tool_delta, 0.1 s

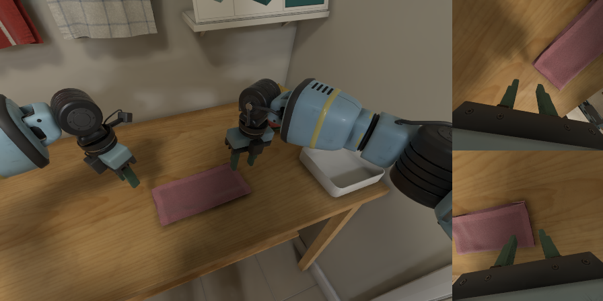R 45 450 400, -13 99 0, 90 12 43, 45. L -247 432 331, 12 99 2, 83 -9 -55, 36. Base. Head 0 45. Camera 521, 0 71 71, 100 0 0

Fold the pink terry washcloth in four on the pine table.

R500500502500499500497 L468490480504505497503 B500500500
